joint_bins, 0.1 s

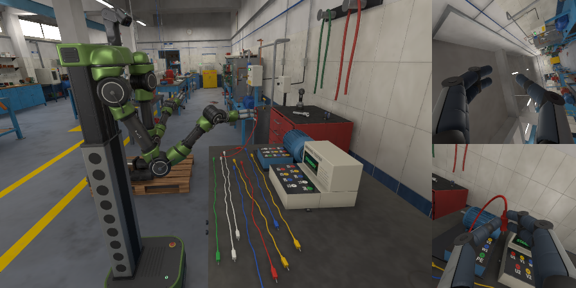R joints -11 16 120 35 -70 42, 690 -42 1259, 99 17 1, 14 -87 47, 6, tips 0 -12 145, 12 12 146, -12 11 146. L joints 70 -8 136 -13 -50 -19, 259 700 1262, 46 80 40, -29 56 -78, 40, tips 0 29 146, 12 -28 146, -12 -28 146. Torso joints 682. Base. Camera 459 -1177 1531, 3 94 -35, 100 -4 -3

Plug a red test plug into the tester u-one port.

137 129 115 141 132 118 0 128 128 128 128 128 128 128 128 128 128 128 128 128 128 128 81 128 128 128 128 128 128 128 128 128 128 128 128 128
